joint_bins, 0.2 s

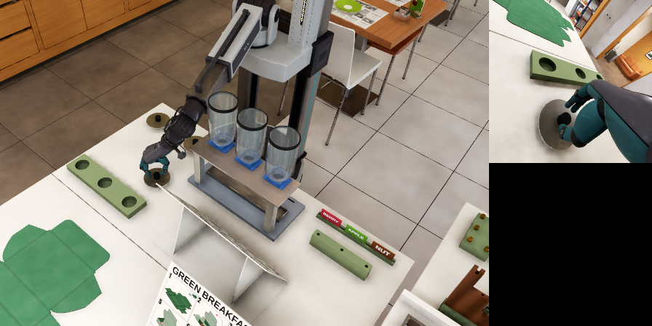R joints -16 78 153 -34 -60 68, 739 114 819, 0 1 -100, 78 -63 -1, 33, tips 15 24 122, 23 72 123, 6 71 123, -9 31 78, -18 33 70. Torso joints 654. Base. Camera 1425 1010 2067, -55 -40 -73, -64 77 6

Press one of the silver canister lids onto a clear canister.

128 125 128 127 132 131 69 128 130 128 128 125 128 128 125 128 128 128 128 128 128 128 128 128 128 128
